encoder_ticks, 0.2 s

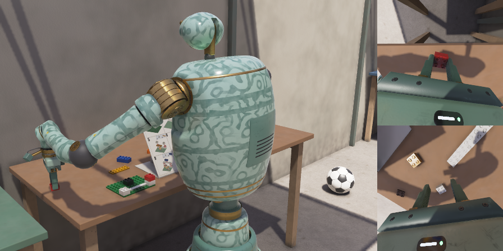R joints 64 78 -71 72 115 -89 -35, 419 -605 109, -1 0 -100, 81 -58 -1, 51. L joints 51 39 -38 73 90 -117 -59, 544 367 63, 0 0 -100, 92 -40 -1, 31. Torso joints 317. Base. Camera -714 1130 692, 59 -76 -28, -79 -61 -1
2779,2939,1239,2866,3352,1031,1647,51,2632,2487,1615,2875,3076,720,1379,31,317,0,0,2048

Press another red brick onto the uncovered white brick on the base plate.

2779,2936,1239,2859,3353,1032,1643,51,2634,2484,1613,2871,3075,718,1381,22,317,-11,8,2077
